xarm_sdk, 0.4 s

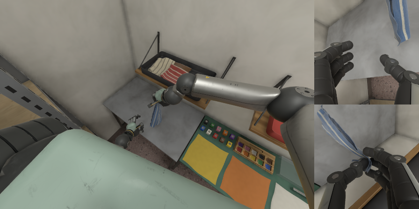R 516 184 374, 41 43 -80, 36 73 58, 0, tips 0 -5 143, 23 3 144, 0 12 148, -23 2 144. L 415 292 170, 82 8 -56, -33 -74 -59, 50, tips 0 35 145, 23 -33 147, 0 -33 147, -23 -33 147. Base. Head 23 54. Camera 121 29 913, 53 22 -81, 39 -92 0
right.set_servo_cartesian([516.0, 183.8, 374.0, 143.9, 8.2, 147.4])
right.set_gripper_position(0)
right.move_thumb(0.0, -4.9, 142.9)
right.move_index(23.0, 2.8, 144.3)
right.move_middle(0.0, 12.2, 147.7)
right.move_ring(-23.0, 2.3, 144.1)
left.set_servo_cartesian([415.3, 291.6, 169.9, -133.8, -35.7, -55.1])
left.set_gripper_position(336)
left.move_thumb(0.0, 34.5, 144.7)
left.move_index(23.0, -33.1, 146.5)
left.move_middle(0.0, -33.0, 146.6)
left.move_ring(-23.0, -32.6, 146.7)
base.move(0.0, 0.0, 0.0)
head.move(22.8, 54.4)

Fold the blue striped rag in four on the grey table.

right.set_servo_cartesian([522.2, 192.1, 374.7, 145.5, 14.3, 155.7])
right.move_thumb(0.0, 2.7, 138.9)
right.move_index(23.0, 1.8, 143.9)
right.move_middle(0.0, 1.9, 144.2)
right.move_ring(-23.0, 1.3, 144.1)
left.set_servo_cartesian([409.0, 278.5, 169.0, -137.6, -42.4, -48.9])
left.set_gripper_position(341)
left.move_thumb(0.0, 35.0, 144.8)
left.move_index(23.0, -33.4, 146.6)
left.move_middle(0.0, -33.3, 146.6)
left.move_ring(-23.0, -32.9, 146.7)
base.move(-0.1, 0.1, 0.0)
head.move(22.6, 54.3)
